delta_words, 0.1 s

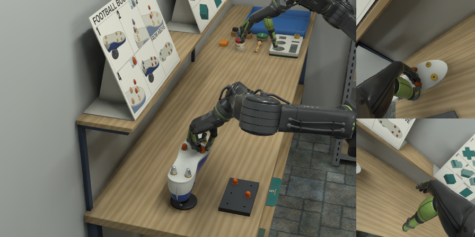R 273 713 1781, 0 100 0, -92 0 39, 96, tips 15 -12 123, 21 106 124, 4 106 125, -13 107 122, -28 104 102. L 75 931 1455, 0 100 -1, 98 0 -18, 8, tips 16 -35 124, 23 -57 125, 7 -59 124, -9 -40 59, -21 -40 54. Base. Camera 1074, 0 49 87, 100 0 0

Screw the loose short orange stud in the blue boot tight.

R right 0 tipaway 0 L left 1 near 1 cw 25 close 8t500488496i499506498m500505498r500499498l500499499 B500500500
